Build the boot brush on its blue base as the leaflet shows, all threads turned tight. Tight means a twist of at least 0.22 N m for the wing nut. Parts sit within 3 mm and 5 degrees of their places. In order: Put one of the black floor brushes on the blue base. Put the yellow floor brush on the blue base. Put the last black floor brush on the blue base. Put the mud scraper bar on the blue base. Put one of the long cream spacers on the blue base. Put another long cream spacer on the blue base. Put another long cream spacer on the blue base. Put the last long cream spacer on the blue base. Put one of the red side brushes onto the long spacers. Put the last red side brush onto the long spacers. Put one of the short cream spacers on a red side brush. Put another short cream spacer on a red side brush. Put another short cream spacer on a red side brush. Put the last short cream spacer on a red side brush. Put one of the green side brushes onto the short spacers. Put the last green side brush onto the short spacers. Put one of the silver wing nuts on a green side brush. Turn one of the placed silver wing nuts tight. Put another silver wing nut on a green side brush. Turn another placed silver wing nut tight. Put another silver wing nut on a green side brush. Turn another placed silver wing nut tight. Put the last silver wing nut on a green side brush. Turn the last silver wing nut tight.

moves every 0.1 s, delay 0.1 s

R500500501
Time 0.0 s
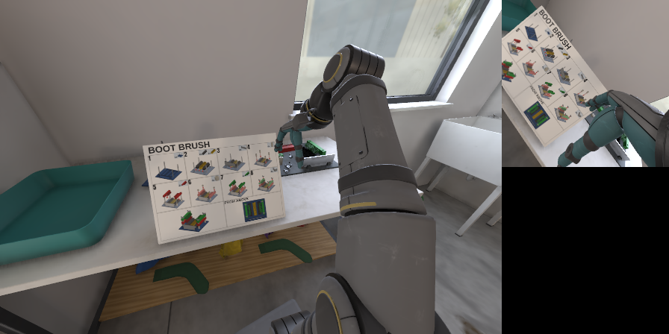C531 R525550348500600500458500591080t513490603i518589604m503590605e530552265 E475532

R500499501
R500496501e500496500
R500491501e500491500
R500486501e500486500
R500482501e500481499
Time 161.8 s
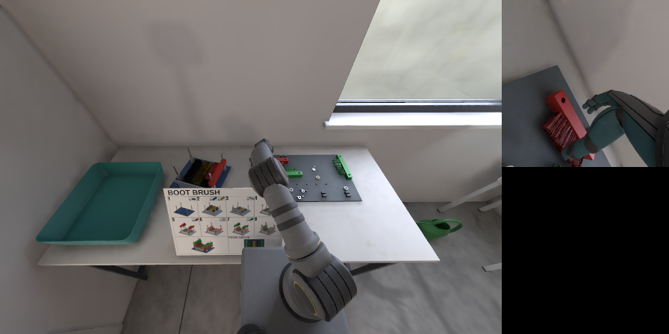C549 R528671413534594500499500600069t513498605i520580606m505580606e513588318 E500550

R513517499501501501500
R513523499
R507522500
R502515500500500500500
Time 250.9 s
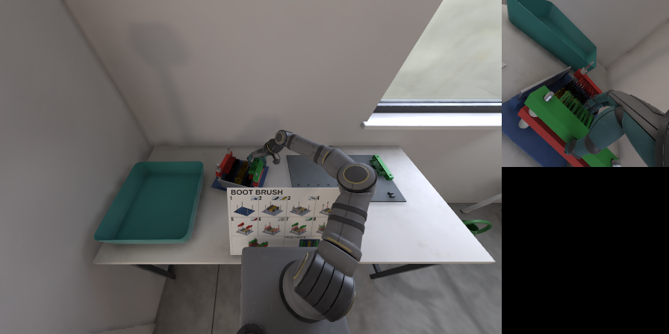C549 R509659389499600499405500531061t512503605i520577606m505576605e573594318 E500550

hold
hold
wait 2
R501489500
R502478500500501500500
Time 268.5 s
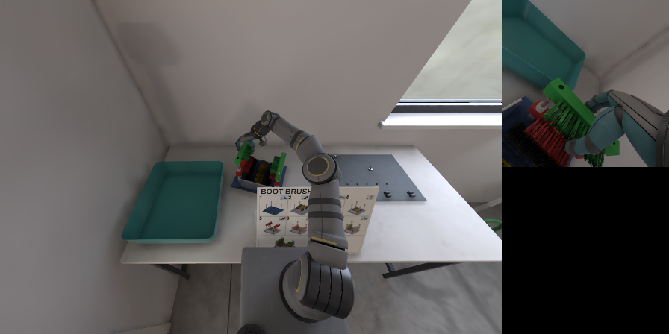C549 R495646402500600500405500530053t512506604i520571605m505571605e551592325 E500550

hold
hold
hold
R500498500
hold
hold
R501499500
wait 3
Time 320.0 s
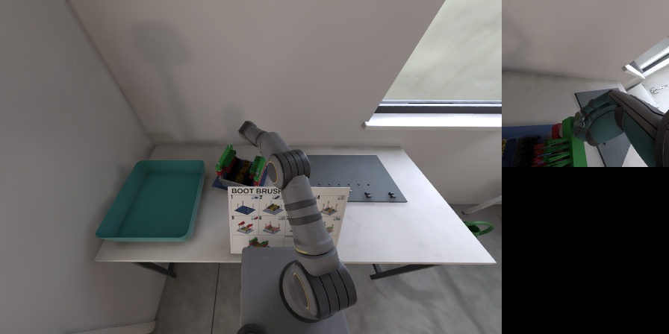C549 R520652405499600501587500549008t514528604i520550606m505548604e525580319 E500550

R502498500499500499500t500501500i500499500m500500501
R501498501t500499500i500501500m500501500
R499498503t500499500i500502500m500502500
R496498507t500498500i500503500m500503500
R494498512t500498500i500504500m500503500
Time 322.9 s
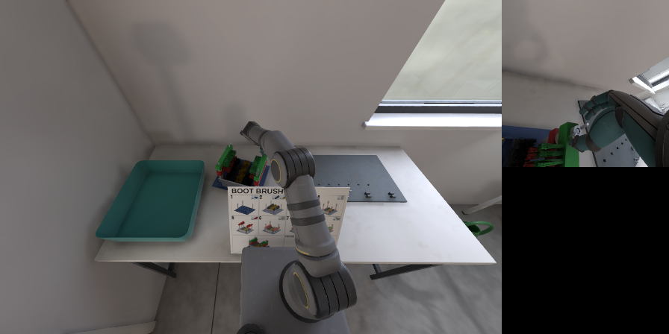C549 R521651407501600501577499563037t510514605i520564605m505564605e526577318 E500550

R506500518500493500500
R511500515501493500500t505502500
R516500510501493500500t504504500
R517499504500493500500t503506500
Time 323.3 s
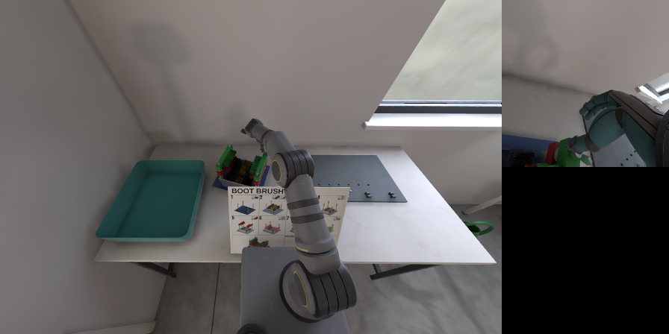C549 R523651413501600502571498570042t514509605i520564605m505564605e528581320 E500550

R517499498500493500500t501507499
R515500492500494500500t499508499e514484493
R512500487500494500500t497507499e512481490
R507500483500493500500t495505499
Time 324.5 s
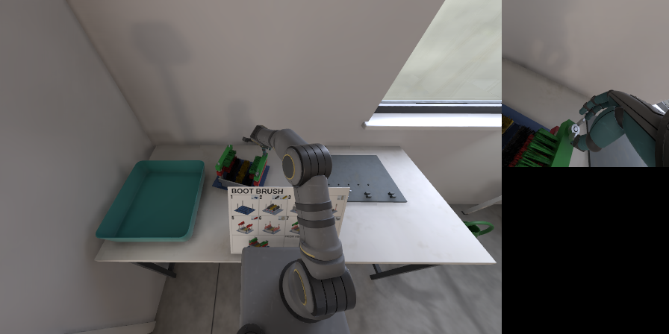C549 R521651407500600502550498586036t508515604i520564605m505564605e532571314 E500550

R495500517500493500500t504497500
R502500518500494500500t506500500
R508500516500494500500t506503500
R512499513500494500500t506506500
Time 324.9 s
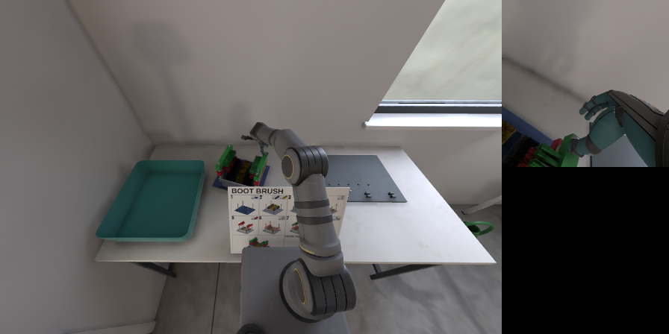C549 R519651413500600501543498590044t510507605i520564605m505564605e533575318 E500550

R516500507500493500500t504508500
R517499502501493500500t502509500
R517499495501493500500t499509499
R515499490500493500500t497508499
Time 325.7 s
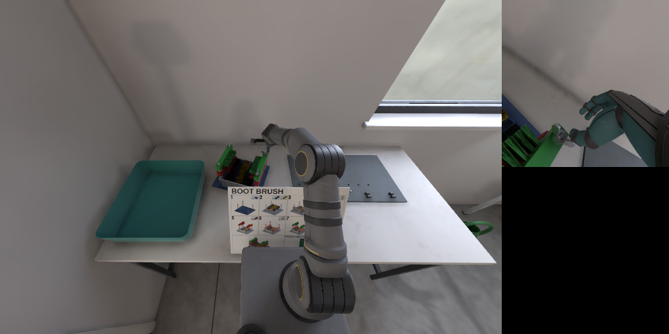C549 R526651410500600502526498597029t515522603i520564605m505564605e539571315 E500550

R486501489499493500500t496494501
R483500495500493500500t498492501
R482500501500494500500t500492501
R483499507500494500500t502493500
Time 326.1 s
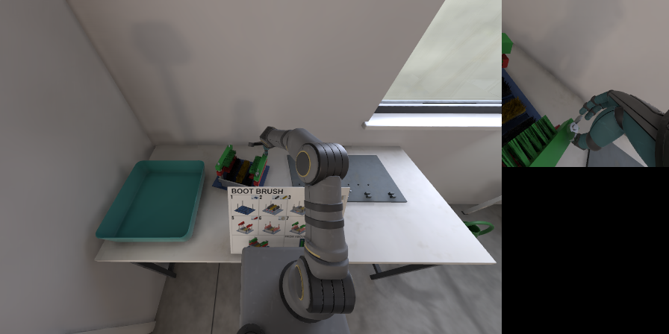C549 R521652407500600502517498599034t508518604i520564605m505564605e539569313 E500550

R486500512500493500500t504495500
R491500516500493500500t505497500
R498500517500493500500t506501500
R504499517500494500500t506504500
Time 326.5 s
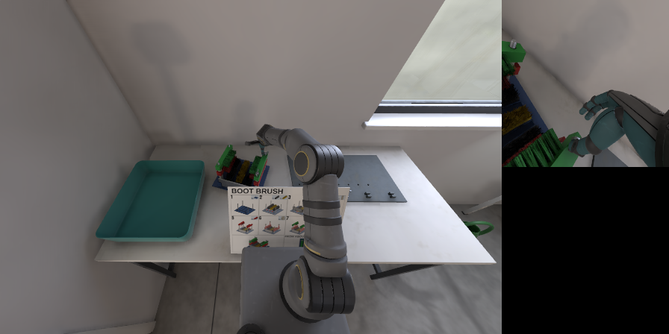C549 R516652412501600501507499600044t510507604i520564605m505564605e540573317 E500550

R510499514501493500500t505506500
R514500511501493500500t503508500
R517500504500493500500t501509500
R518500499500494500500t498509500
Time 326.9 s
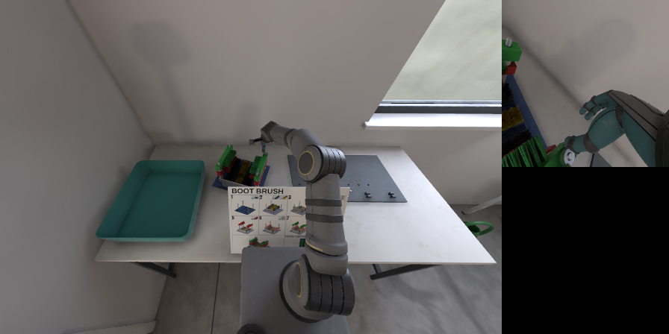C549 R519652416500600502499498600041t517510604i520564605m505564605e543576319 E500550

R516500492500494500500t496507500
R513500487500493500500t494505500
R508500483500493500500t493502500
R502501482500493500500t493498500
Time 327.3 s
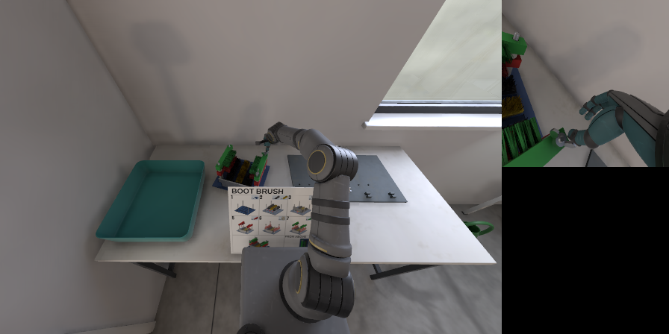C549 R523652413500600502491498600030t516521604i520564605m505564605e549575317 E500550

R494500483500493500500t495495500
R488500486500493500500t497493500
R485500491500493500500t499493500
R482500497500493500500t501493501e503504503
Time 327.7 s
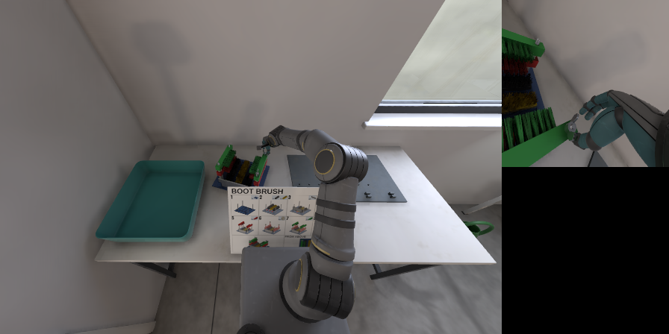C549 R521652407500600502482498598033t509519604i520564605m505564605e551571314 E500550

R482500503500493500500t503494501e503510507
R484500509500493500500t505496501
R489500513500493500500t506499500
R493500516500493500500t507502500
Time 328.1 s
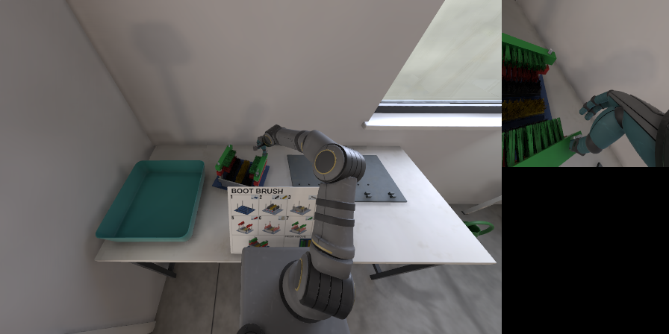C549 R514652409500600502473498596042t508509605i520564605m505564605e551574316 E500550

R500500517500494500500t506505500
R506500516500494500500t505507500
R512500512500494500500t502509500
R516499508500493500500t499509499
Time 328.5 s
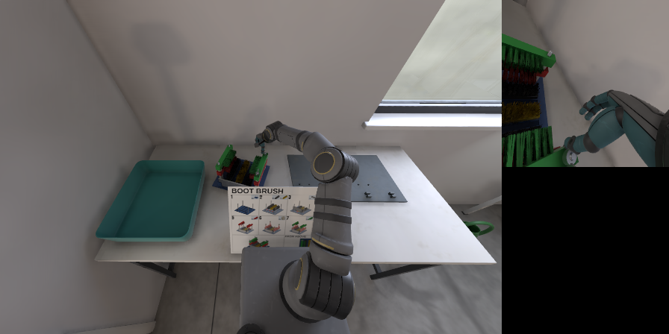C549 R514652414500600502465499594042t517509605i520564605m505564605e553581320 E500550

R518499502501493500500t497508499
R518499496501493500500t495506499
R515500490500493500500t493503500
R511501485500493500500t493500500
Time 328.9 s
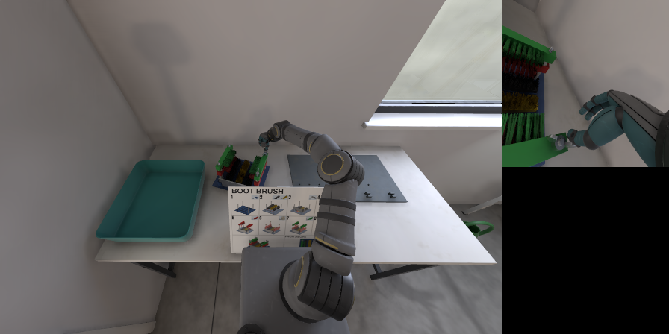C549 R520651414500600502457498590031t518520604i520564605m505564605e559583320 E500550

R505501482500493500500t494496501
R499500482500493500500t496494501
R492500484500493500500t498492501
R487500488500494500500t500493501
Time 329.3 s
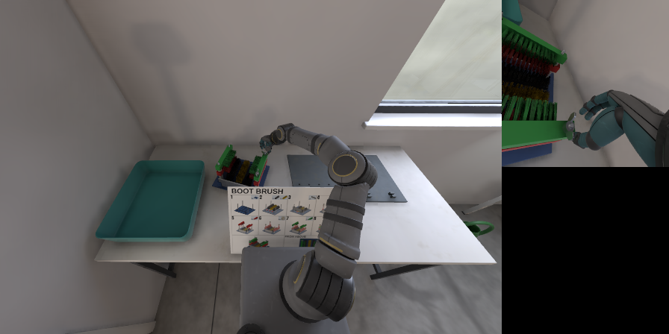C549 R520652408500600502449498586032t510520604i520564605m505564605e564581317 E500550

R485500493500496500500t501493500
R487499497t503495500
R492499499t505497500
Rt506499500
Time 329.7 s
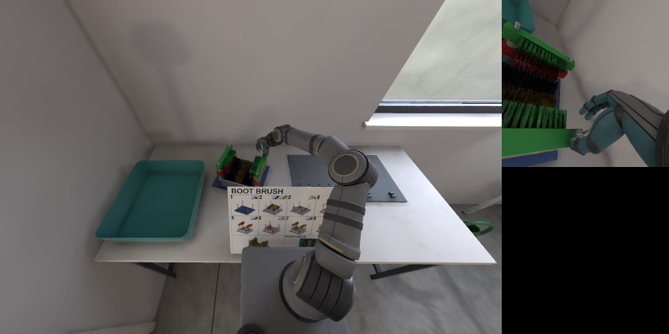C549 R516652406500600503445498583040t507511604i520564605m505564605e563580316 E500550

Rt507501501
Rt508503501
Rt508504501
Rt507505500
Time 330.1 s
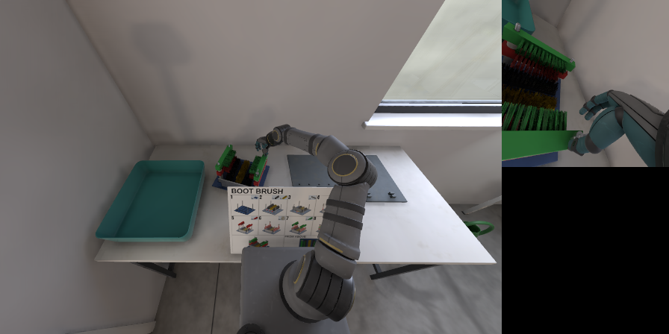C549 R515652406500600503445498583041t510510605i520564605m505564605e563580317 E500550

Rt504501500i500496500m500497501
R502500498t502500500i500494500m500491501
R504500497501500500500t501500500m500495500
R507500497i500494500m500494500
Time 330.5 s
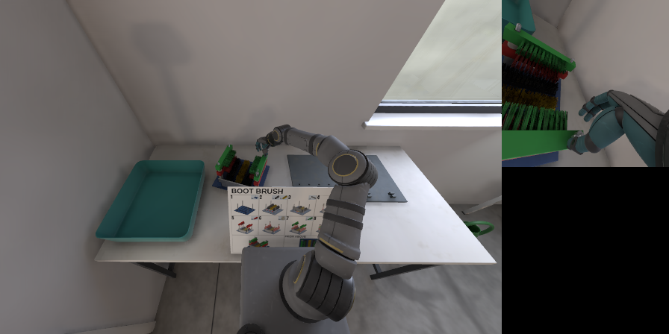C549 R516652405500600503445498583036t512510605i520560605m505559606e563580316 E500550

R508500498502500500500t501508499i499497499m500497499
R507500498t502521496i499491498m500491497
R506499497t500503500i500498500m500499500
R505499498501500501500t499502501
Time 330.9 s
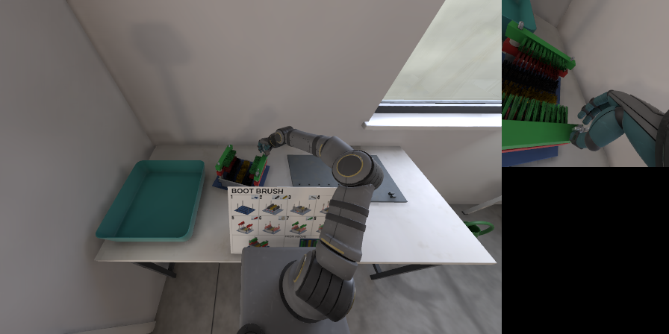C549 R518652404500600505445496583017t513522603i520552604m505552604e565579315 E500550

R503499499t500506500i500498500m500498500
R502500500t502523493i498490497m500490496
R501500500500504500500t500502500i500502500m500501500
R500501500499516500500m500503501
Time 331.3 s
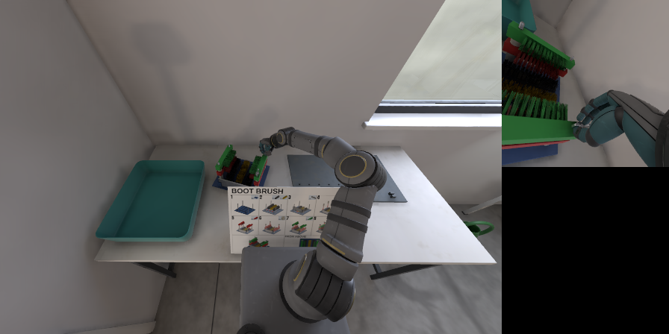C549 R519652404499600505445495583007t513529603i519547604m505551604e566579314 E500550

R500501500499528501500m500504501
R500500501500535501500t500497501
R501498501501536502500t500499500
R501497502501536502500m500499500e445484493
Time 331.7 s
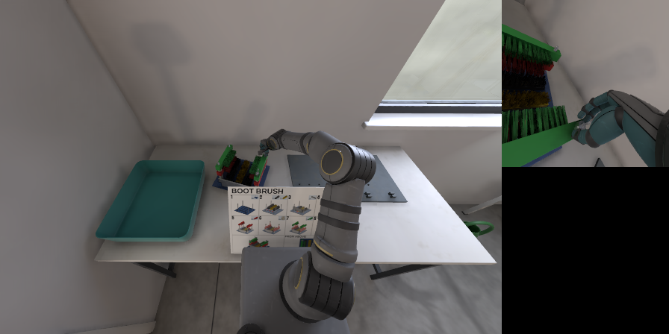C549 R519653404500600504476496597019t512523604i520554605m506556606e554570313 E500550

R502497502500535502500t501501500
R502497502500534501500t502503500
R502498502500533501500t502508498i500498499m499496498
R502498501500533501500t503513497i499496499m499493497
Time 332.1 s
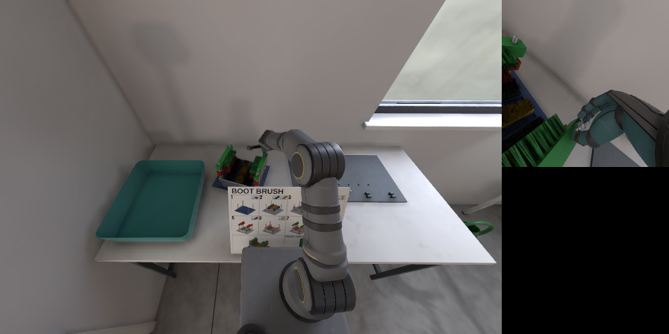C549 R519652404500600504519496598021t511522605i520554605m506557606e536566311 E500550

R502498501500532501500i499496499
R502499501500530501500t503511497
R503499501500529501500t504509498
R503499501500528501500t504507498m499494498
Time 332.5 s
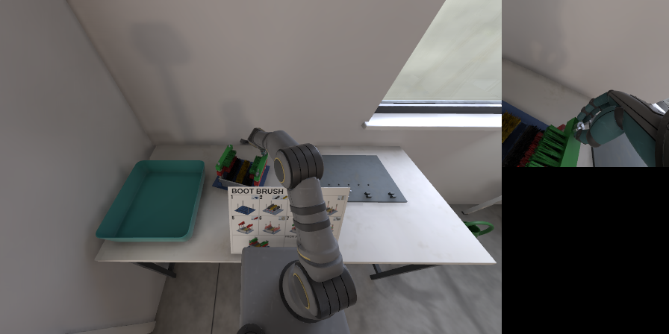C549 R519652405500600504559497580014t509526604i519550604m506556606e526571313 E500550

R503499500500528501500t504505499i501501501m499495498
R503499500500527501500t504504500i501502501
R503499500500526501500t505503500m499496499
R503499499500524501500t505503500
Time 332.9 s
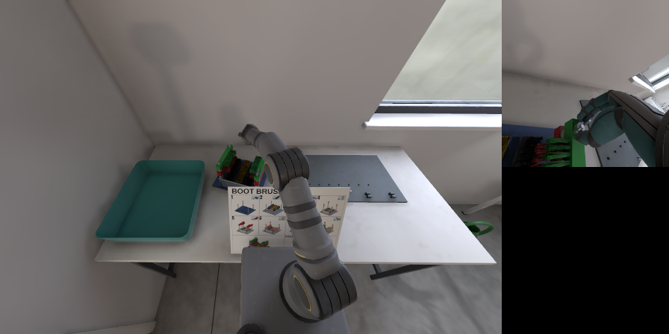C549 R519652405500600505581497559017t507525604i520552605m507557606e522576315 E500550

R503500499500524501500t506502500i500501500
R503500499500523501500m498497499
R503500499499522501500
R502500499499521501500t507502500i500501501
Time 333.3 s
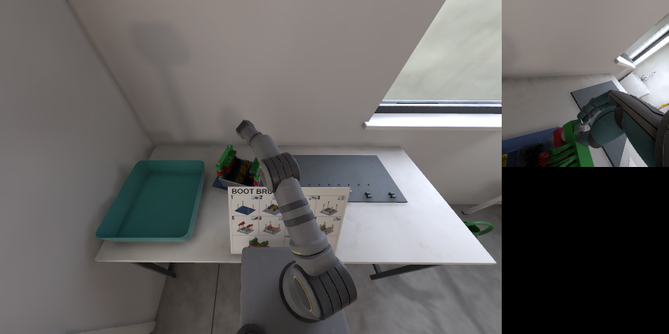C549 R520652406500600505594498533018t506524604i520553605m507557606e520584319 E500550

R502500498499519501500
R502500498500512501500
hold
hold
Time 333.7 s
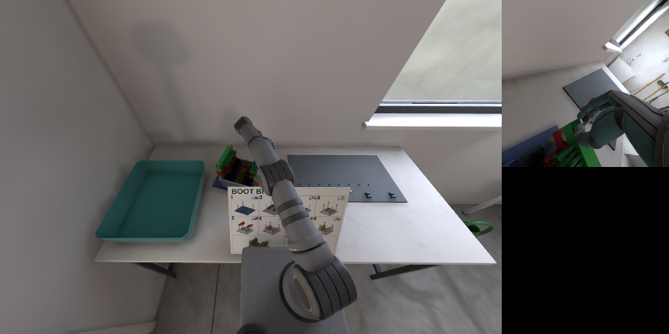C549 R520652406500600505599499514019t504523604i520554606m507557606e519595322 E500550

R501500498496488500500m499497499
R501499498494474499500t509501501i500501500m499498499
R500498498495467499500t508499501i500503500m498500499
R500496498497468499500t506497500i500505499m498502499
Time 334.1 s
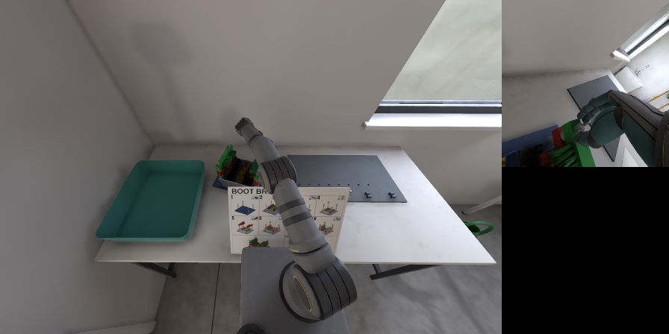C549 R520652406500600501594499533019t508523604i520554606m507556606e519590321 E500550

R500490499499477500500t504497500i500504500m499503500
R501484499500486500500t503497500i500503500m499502500
R502481497t501498500m500501500
R504482495t500499500
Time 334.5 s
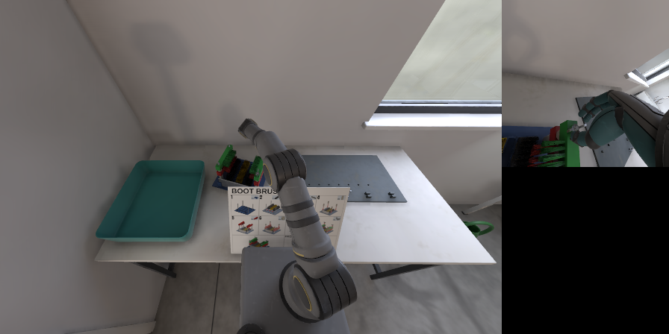C549 R519648405501600500582499558026t513520605i520559605m505559605e521578317 E500550

R504487496
hold
hold
hold
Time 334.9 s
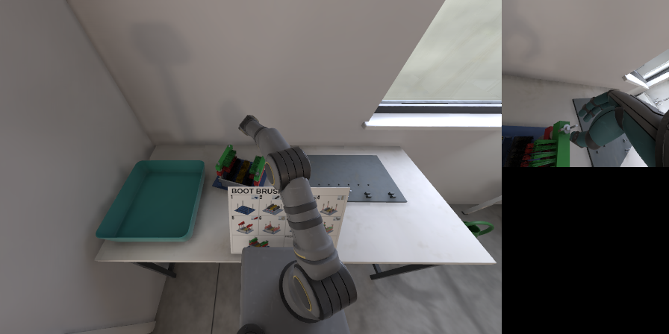C549 R520644404501600500581499558027t513519604i520559605m505559605e522575314 E500550

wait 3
R504491498500502501500
R510484495500505501500
R520487490500511500500
R530498485500517500500e509493498
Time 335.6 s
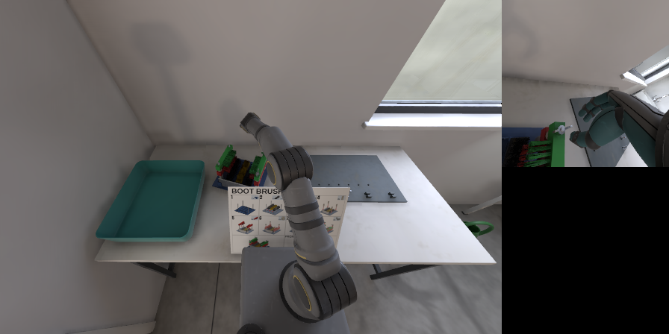C549 R523640402500600500585500553027t513519604i520559605m505559605e523573313 E500550

R540509480500523500500
R548515477500527500500
R553518474500530500500
R555520473499532500500
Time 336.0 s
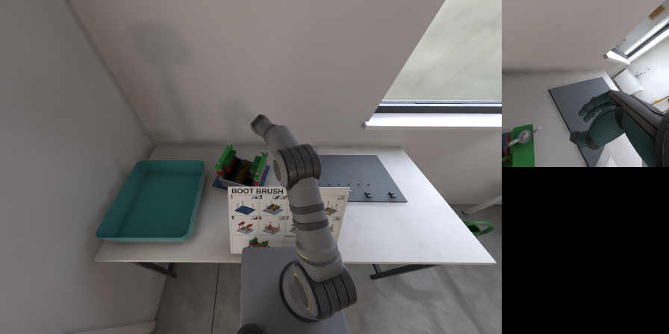C549 R537644396500600500596500527027t513519604i520559605m505559605e526571313 E500550

R556520472499532500500
R556520472500532500500
R555519472500532500500
R555519472500532500500
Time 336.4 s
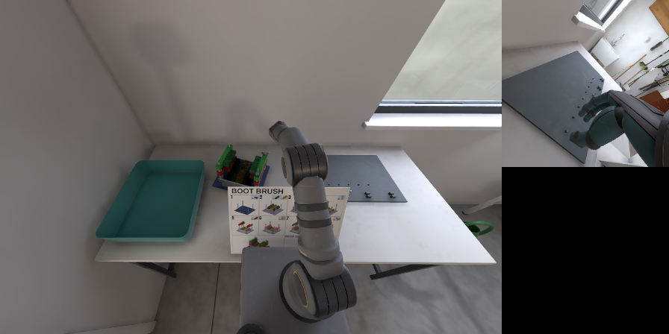C549 R558651385500600500599500486027t513519604i520559605m505559605e531571314 E500550

R555519473500532500500
R555519473500531500500
R555519473500531500500
R556519472500532500500
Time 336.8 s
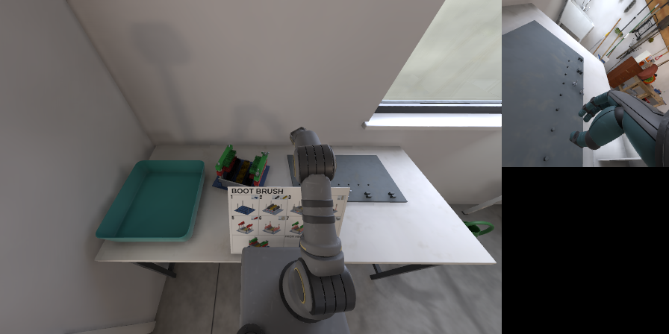C549 R578659375500600500585500448027t513519604i520559605m505559605e538575318 E500550

R555520472500532500500
R555520473500532500500
R554519473500531500500
R552519474500529500500
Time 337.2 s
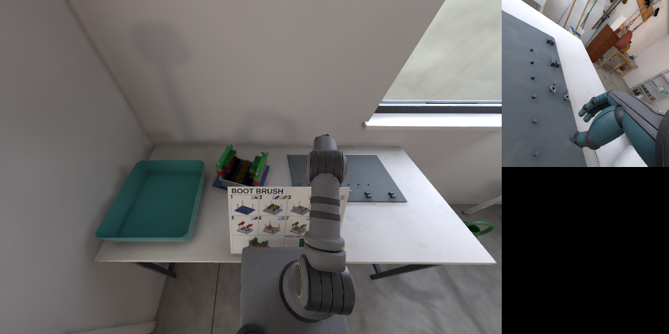C549 R601667363500600501552500415027t513519604i520559605m505559605e552585322 E500550

R544518477500525500500
R534517482500520500500
R520511490500512500500
R509505496
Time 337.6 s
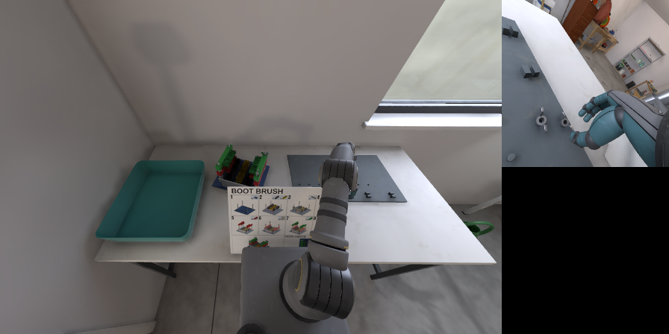C549 R614673357500600500529500404027t513519604i520559605m505559605e561592323 E500550

R502501499
hold
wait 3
R499499501
hold
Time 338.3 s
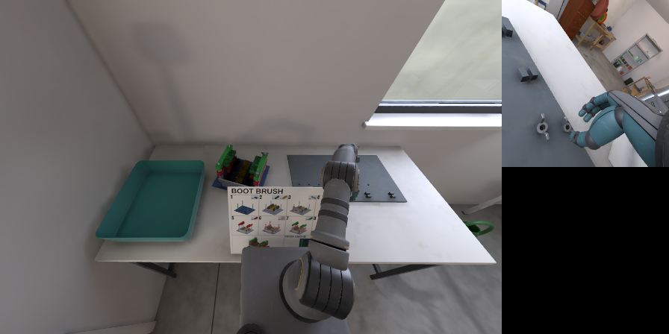C549 R615674356500600500527500404027t513519604i520559605m505559605e563595323 E500550

hold
R499500500
hold
hold
hold
